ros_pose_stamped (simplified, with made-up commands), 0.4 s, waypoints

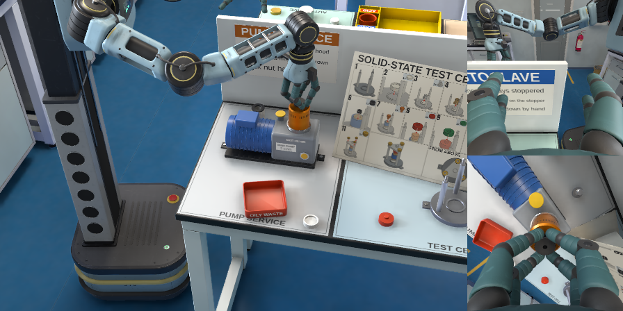R 594 -250 997, 0 0 -100, 76 65 0, 1, tips 19 -9 130, 19 9 130, -19 9 131, -19 -8 130. L 441 110 1093, -22 -97 -11, -98 22 -1, 112, tips 19 66 131, 19 -66 131, -19 -66 131, -19 66 131. Base. Camera 503 -1634 2050, -5 74 -67, 100 3 -5
right_pose: {position: {x: 0.5937, y: -0.2503, z: 0.9970}, orientation: {x: -0.421, y: -0.907, z: 0.000, w: 0.002}}
right_gripper: {position: 0.0014}
right_thumb: {thumb_x: 0.0189, thumb_y: -0.0089, thumb_z: 0.1298}
right_index: {index_x: 0.0186, index_y: 0.0087, index_z: 0.1299}
right_middle: {middle_x: -0.0186, middle_y: 0.0086, middle_z: 0.1305}
right_ring: {ring_x: -0.0186, ring_y: -0.0083, ring_z: 0.1301}
left_pose: {position: {x: 0.4410, y: 0.1100, z: 1.0934}, orientation: {x: 0.463, y: -0.582, z: 0.419, w: 0.521}}
left_gripper: {position: 0.1117}
left_thumb: {thumb_x: 0.0186, thumb_y: 0.0661, thumb_z: 0.1310}
left_index: {index_x: 0.0186, index_y: -0.0661, index_z: 0.1310}
left_middle: {middle_x: -0.0186, middle_y: -0.0661, middle_z: 0.1310}
left_ring: {ring_x: -0.0186, ring_y: 0.0661, ring_z: 0.1310}
base: {forward: 0.0000, left: 0.0000, turn_left: 0.000}

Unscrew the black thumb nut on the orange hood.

right_pose: {position: {x: 0.5932, y: -0.2502, z: 0.9982}, orientation: {x: -0.032, y: -0.999, z: 0.001, w: 0.002}}
right_gripper: {position: 0.0000}
right_thumb: {thumb_x: 0.0181, thumb_y: 0.0008, thumb_z: 0.1254}
right_index: {index_x: 0.0186, index_y: -0.0076, index_z: 0.1217}
right_middle: {middle_x: -0.0186, middle_y: -0.0098, middle_z: 0.1213}
right_ring: {ring_x: -0.0186, ring_y: 0.0089, ring_z: 0.1211}
left_pose: {position: {x: 0.4404, y: 0.1103, z: 1.0935}, orientation: {x: 0.463, y: -0.582, z: 0.419, w: 0.520}}
base: {forward: -0.0001, left: 0.0000, turn_left: 0.000}
